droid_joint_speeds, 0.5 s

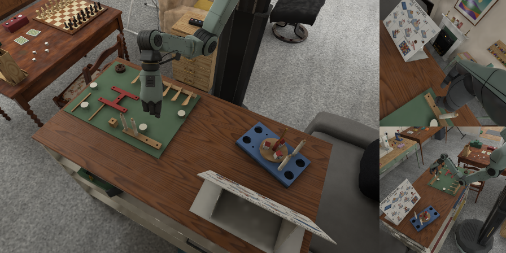R joints 21 35 90 24 -95 -33, 714 -136 1095, 0 1 -100, 93 37 0, 16, tips 19 31 149, 20 80 150, 8 52 90, -13 48 80. Torso joints 759. Base. Camera 1226 194 1851, -53 -20 -82, -38 92 2

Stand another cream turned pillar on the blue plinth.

[0.30, 0.30, -0.70, 0.11, 0.26, -0.38, 0.86, 0.000, 0.000, 0.000, 0.000, 0.000, 0.000, 0.000, 0.000, 0.000, 0.000, 0.000, 0.000, 0.000, 0.000, 0.000, 0.000]
